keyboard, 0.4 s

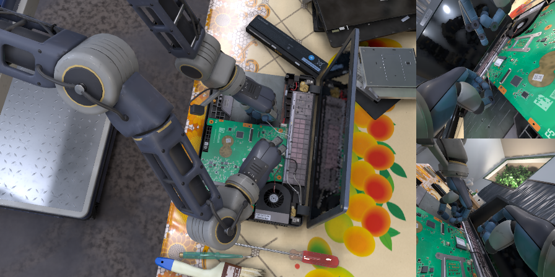R 104 860 292, 41 74 53, 45 -67 59, 0, tips 17 37 67, 15 40 105, 5 36 62, -8 34 56. L 96 923 378, 23 97 -8, -91 24 35, 0, tips 15 -32 90, 16 -46 92, 5 -36 63, -9 -34 56. Camera 936, -2 94 34, 100 2 0

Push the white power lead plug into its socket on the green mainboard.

L> a1 f8 s1 e1 j1
